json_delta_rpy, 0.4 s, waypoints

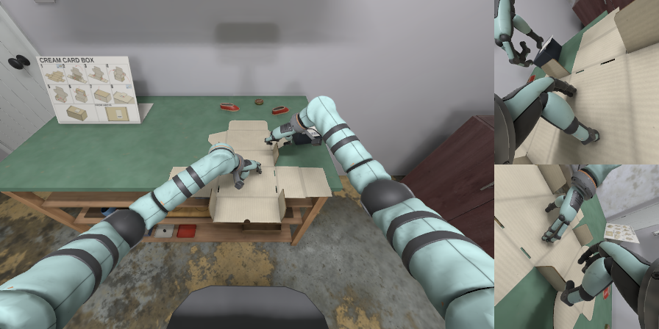R 626 -108 917, 28 0 -96, 0 100 0, 25, tips 14 13 90, 13 65 92, 5 37 62. L 530 -5 834, 2 -2 -100, -67 74 -3, 81, tips 13 6 103, 18 -89 104, 3 -89 106. Base. Head 1 44. Camera 124 1 1390, 65 1 -76, 1 -100 0

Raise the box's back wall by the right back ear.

{"right": {"position": {"x": 1.4, "y": -0.2, "z": -1.2}, "rotation": {"roll": 0.0, "pitch": 0.1, "yaw": 0.0}, "grip": 0.38, "thumb": {"thumb_x": 0.5, "thumb_y": -5.0, "thumb_z": 7.0}, "index": {"index_x": 0.5, "index_y": 7.5, "index_z": 8.0}, "middle": {"middle_x": -0.5, "middle_y": 1.5, "middle_z": 12.0}}, "left": {"position": {"x": 0.2, "y": 2.6, "z": -9.8}, "rotation": {"roll": 1.1, "pitch": 1.2, "yaw": 0.2}, "thumb": {"thumb_x": -0.7, "thumb_y": -0.6, "thumb_z": 0.1}, "index": {"index_x": 0.6, "index_y": -0.6, "index_z": 0.0}, "middle": {"middle_x": -1.8, "middle_y": 3.0, "middle_z": 1.3}}}
